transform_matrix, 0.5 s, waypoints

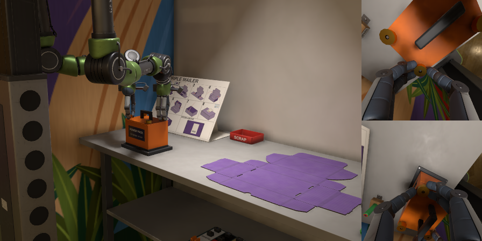R 467 -64 947, 0 -1 -100, -85 -53 1, 21, tips 0 -20 145, 12 18 147, -12 18 147. L 381 63 945, 0 0 -100, -72 -69 0, 19, tips 0 18 145, 12 -18 147, -12 -17 146. Base. Camera -584 -1236 1285, 68 70 -22, 72 -70 1
right matrix: 0.527 -0.850 -0.003 0.467 -0.850 -0.527 -0.008 -0.064 0.005 0.007 -1.000 0.947; gripper: 0.021; thumb: 0.000 -0.020 0.145; index: 0.012 0.018 0.147; middle: -0.012 0.018 0.147
left matrix: 0.694 -0.720 0.001 0.381 -0.720 -0.694 -0.005 0.063 0.004 0.002 -1.000 0.945; gripper: 0.019; thumb: 0.000 0.018 0.145; index: 0.012 -0.018 0.147; middle: -0.012 -0.017 0.146
base: 0.000 0.000 0.000

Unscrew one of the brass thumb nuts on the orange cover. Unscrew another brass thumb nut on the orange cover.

right matrix: 0.981 -0.192 0.002 0.465 -0.192 -0.981 -0.007 -0.062 0.003 0.006 -1.000 0.947; gripper: 0.000; thumb: 0.000 -0.004 0.138; index: 0.012 0.006 0.142; middle: -0.012 0.005 0.141
left matrix: 1.000 0.019 -0.003 0.381 0.019 -1.000 0.001 0.062 -0.003 -0.001 -1.000 0.946; gripper: 0.000; thumb: 0.000 0.005 0.139; index: 0.012 -0.006 0.143; middle: -0.012 -0.005 0.142
